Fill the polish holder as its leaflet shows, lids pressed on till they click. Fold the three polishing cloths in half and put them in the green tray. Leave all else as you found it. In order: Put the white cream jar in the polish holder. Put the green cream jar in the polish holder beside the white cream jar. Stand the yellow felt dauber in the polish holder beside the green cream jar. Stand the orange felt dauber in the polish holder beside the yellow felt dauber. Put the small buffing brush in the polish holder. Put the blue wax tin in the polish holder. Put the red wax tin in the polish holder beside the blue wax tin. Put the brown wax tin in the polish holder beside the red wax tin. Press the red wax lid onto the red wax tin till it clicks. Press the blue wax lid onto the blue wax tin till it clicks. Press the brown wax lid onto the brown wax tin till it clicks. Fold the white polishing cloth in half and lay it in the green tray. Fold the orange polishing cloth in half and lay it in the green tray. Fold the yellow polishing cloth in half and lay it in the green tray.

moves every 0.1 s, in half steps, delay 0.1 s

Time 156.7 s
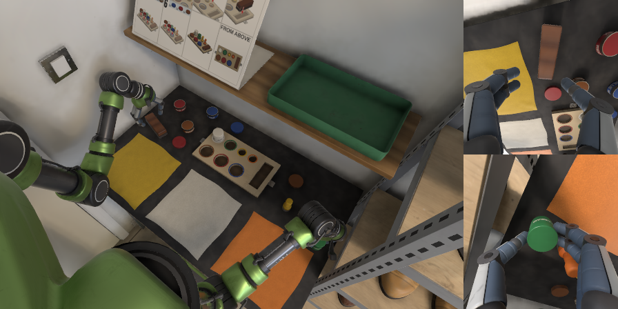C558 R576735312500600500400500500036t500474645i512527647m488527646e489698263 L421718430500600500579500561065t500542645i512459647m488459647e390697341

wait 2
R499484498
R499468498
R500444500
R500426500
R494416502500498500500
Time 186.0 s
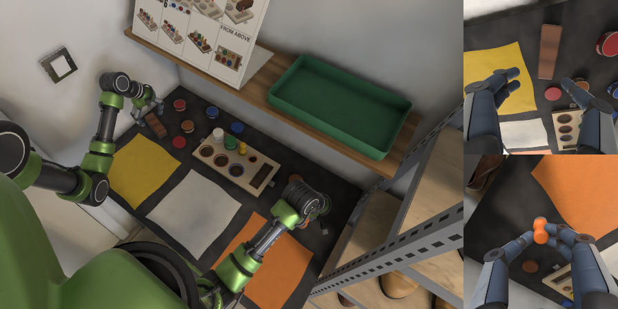C558 R563722327500600500404500473014t500483645i512514646m488513646e488698266 L421718430500600500579500561065t500542645i512459647m488459647e390697341

R444496595500474503500
R444500598500472503500
R444500598500472503500
R444500598500472503500
R444500598501474502500
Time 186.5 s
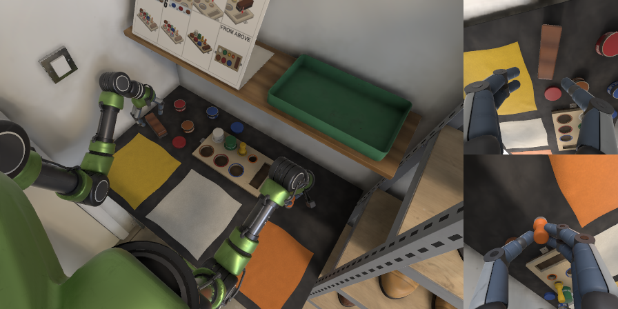C558 R553720346499600499410498456014t500483645i512514646m488513646e490696274 L421718430500600500579500561065t500542645i512459647m488459647e390697341

R442500599500474500500
R441500597500472500500
R442498599500472503500
R444498598500472503500
R444500598500472503500
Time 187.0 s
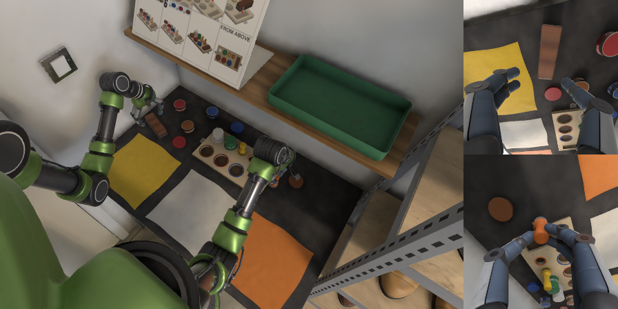C558 R541721367498600497420497440014t500483645i512514646m488513646e491693285 L421718430500600500579500561065t500542645i512459647m488459647e390697341

R443500596501472502500
R443500596501472502500
R445500592501474502500i500493497m500494498
R452504578501480502500t500506498m500495498
R461510556501486502500t500507498m500494498
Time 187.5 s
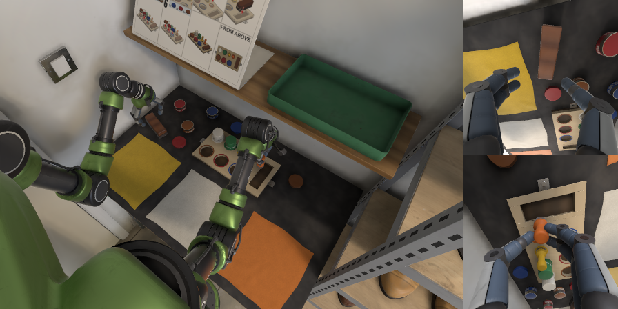C558 R530721387498600496434496425014t500483645i512514646m488513646e490687297 L421718430500600500579500561065t500542645i512459647m488459647e390697341

R474512533t500508497i500492497m500493497
R483510517t500506498i500494498m500495498
R492506506
hold
R499500498
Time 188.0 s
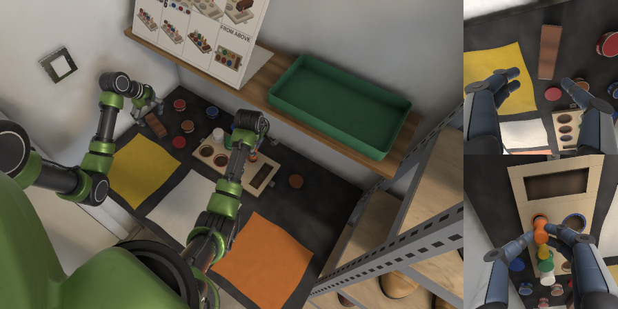C558 R524723395497600496438495421014t500483645i512513646m488513646e490684302 L421718430500600500579500561065t500542645i512459647m488459647e390697341

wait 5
R502498496
hold
hold
hold
R499500496502500496500
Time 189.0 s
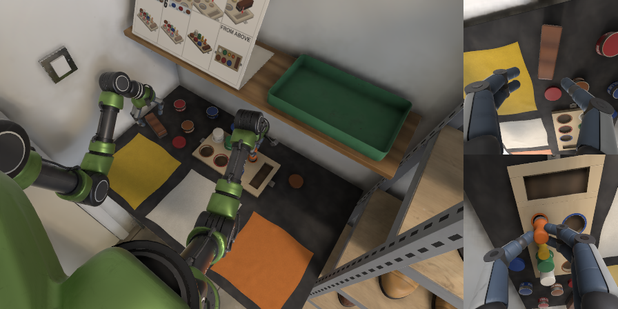C558 R524724395497600496438495421014t500483645i512513646m488513646e490684302 L421718430500600500579500561065t500542645i512459647m488459647e390697341

R501500494505500494500
hold
hold
R500502497
R500504497
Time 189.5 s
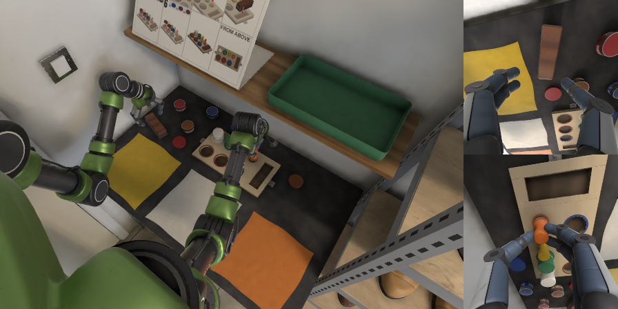C558 R524724395500600499438499421014t500483645i512513646m488513646e489685301 L421718430500600500579500561065t500542645i512459647m488459647e390697341

R500508497
R500510497
R499512498
R499512498
R499512498
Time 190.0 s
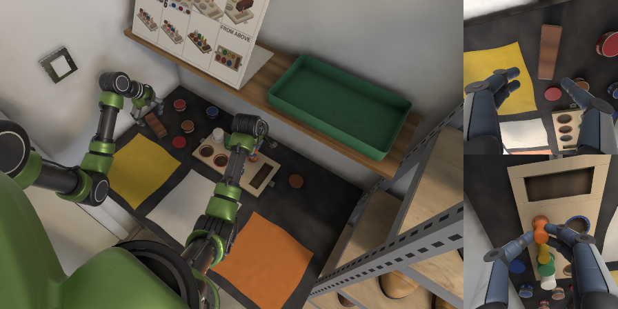C558 R524726395500600499438499421014t500483645i512514646m488513646e489686300 L421718430500600500579500561065t500542645i512459647m488459647e390697341

R500508497
hold
R500502497
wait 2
Rt500504499i500495498m500496499
Rt500501500i500498500m500499500
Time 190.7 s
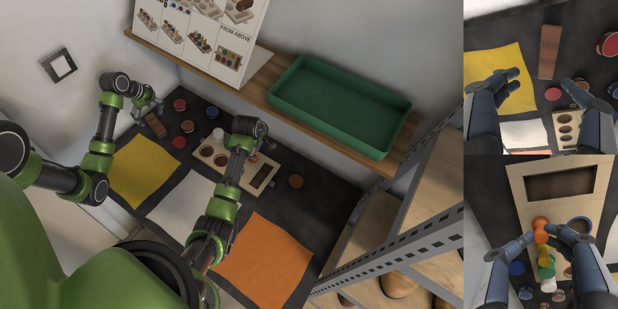C558 R524727395500600499438499421014t500483645i512513646m488513646e489686300 L421718430500600500579500561065t500542645i512459647m488459647e390697341

Rt500499500i500501500m500501500
Rt500498500i500502500m500502500
Rt500497500i500504500m500504500
Rt500496500i500505500m500505500
Rt500488500i500514500m500514500
Ri500514500m500514500
